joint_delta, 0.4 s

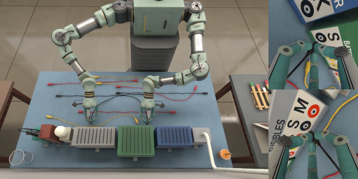R joints 88 63 -122 102 19 -40 -73, 609 -403 59, 80 -1 -60, -60 0 -80, 8, tips 0 -10 145, 12 4 145, -12 4 146. L joints 79 5 -110 92 50 -92 -42, 613 -55 58, 79 -4 -60, 61 6 79, 8, tips 0 10 145, 12 -4 145, -12 -4 145. Torso joints 379. Base. Camera 855 -143 1007, -44 1 -90, 0 100 1

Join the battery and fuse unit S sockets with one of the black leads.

R496475501459502528493492t500502499i488497494m512498494 L497488497455485537474492t500498499i488503494m513502494 B500500500
